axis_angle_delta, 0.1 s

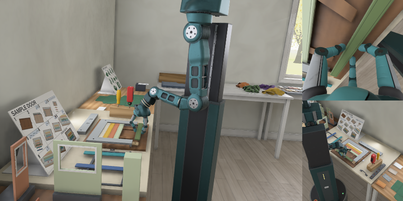R 95 -281 841, 1 -2 -100, -50 86 -2, 37, tips 0 -29 153, 22 13 152, -22 13 152. Base. Camera 1301 502 1379, -83 -50 -24, -53 85 7

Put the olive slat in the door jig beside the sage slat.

position: 0.2 -0.1 -0.7; gripper: 2.2; thumb: 0.0 0.5 -0.2; index: -0.2 -0.3 -0.1; middle: 0.1 -0.3 -0.1
base: 0.0 0.0 0.0
